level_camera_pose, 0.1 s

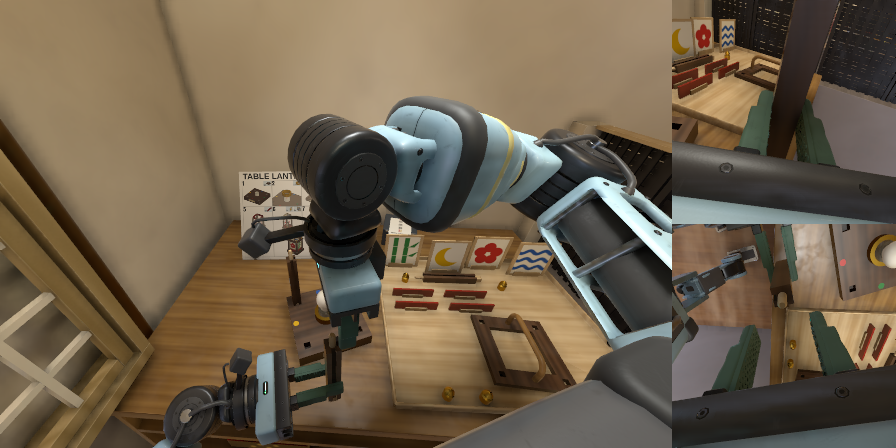R 7 285 196, 2 100 1, -23 0 97, 46. L -4 446 195, 97 0 23, 23 1 -97, 21. Base. Camera 1453, 0 57 82, 100 0 0
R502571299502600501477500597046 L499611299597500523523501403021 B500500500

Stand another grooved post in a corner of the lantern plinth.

R501572299502600501477500597046 L499611299597500523523500403000
